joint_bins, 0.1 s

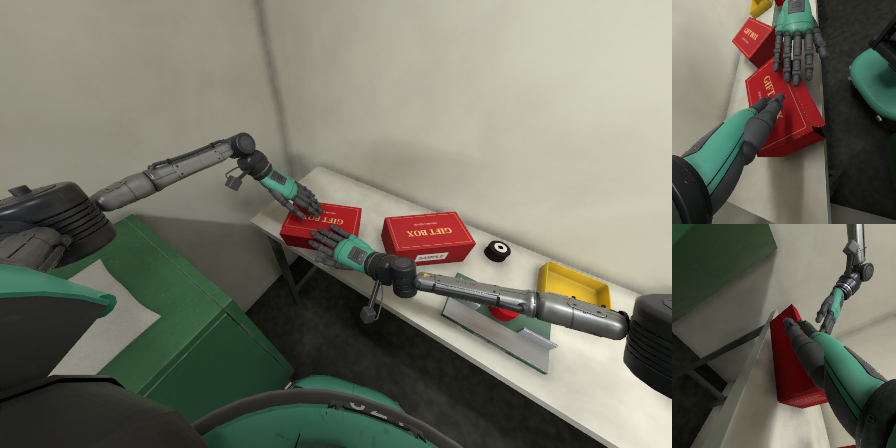R joints 64 28 -103 96 -13 -18 55, 443 107 813, 46 27 -85, 16 91 38, 30, tips 55 104 74, 27 143 97, 2 154 101, -16 142 102, -40 122 87. L joints 62 55 -67 74 100 -70 -69, 519 303 873, -1 16 -99, -18 97 16, 30, tips 56 -104 74, 26 -143 97, 5 -154 102, -18 -145 97, -40 -123 85. Torso joints 302. Base. Head 15 45. Camera 106 21 1355, 63 19 -75, 26 -96 -2

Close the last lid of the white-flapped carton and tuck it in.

138 127 119 129 130 128 121 40 128 128 128 128 128 128 128 127 129 128 128 128 128 128 128 128 128 128 128 128 128 128 38 128 128 128 128 128 128 128 129 129 128 128 128 128 128 128 128 128 128 128 128 128
